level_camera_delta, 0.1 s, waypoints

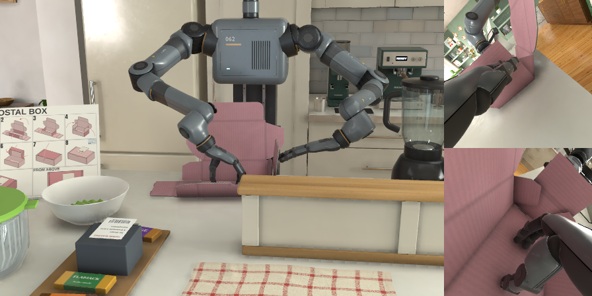R 4 581 1624, 0 100 -1, 100 0 -1, 60, tips 18 9 124, 27 85 125, 6 85 125, -16 85 121. L 272 547 1624, -28 96 2, 95 28 -12, 29, tips 58 -103 74, 33 -143 96, 6 -154 100, -22 -144 97. Base. Camera 1515, 0 27 96, 100 2 0

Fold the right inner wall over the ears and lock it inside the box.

R497511502501500501485t500504499i500496499m500499500r500499500 L500501499500498500499t500500500i500499499m500501500r500499499 B500500500
